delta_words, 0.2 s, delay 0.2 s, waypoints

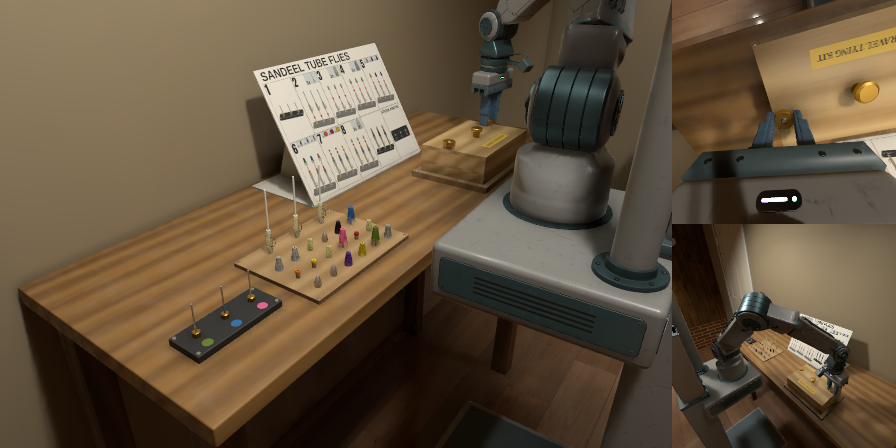R 373 389 1317, 0 100 1, -73 1 -69, 26. Base. Camera 480, -1 46 89, 100 3 0

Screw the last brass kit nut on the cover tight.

R left 1 down 1 away 1 tipaway 0 open 8 B500500500
